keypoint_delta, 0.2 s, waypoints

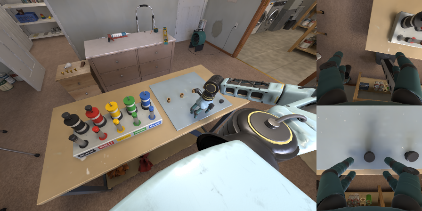R 255 538 370, 1 100 0, 90 -1 43, 67, tips 18 -42 131, 19 41 131, -19 41 131, -19 -42 131. L -521 268 33, 0 100 0, 81 0 58, 112, tips 19 66 131, 19 -66 131, -19 -66 131, -19 66 131. Base. Head -35 52. Camera 591, 0 79 62, 100 0 0

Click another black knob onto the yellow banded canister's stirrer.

R501513501519501509480501490t500511500i500488500m500488500r500512500 L500500500500500500500500500 B500500500
